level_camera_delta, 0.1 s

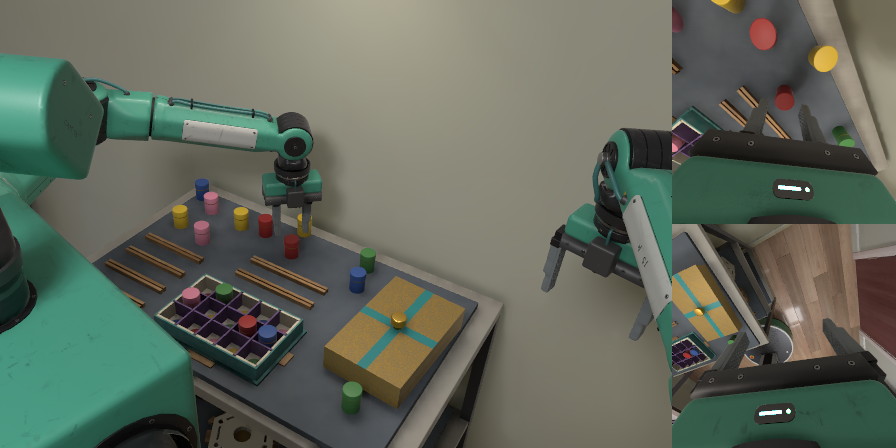R 355 542 611, 0 100 0, 72 0 -70, 110. L -52 770 1066, 0 100 1, 97 0 24, 46. Base. Camera 858, 3 58 82, 100 -5 0

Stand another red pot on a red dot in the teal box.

R500500500500500500500 L500519502 B500500500
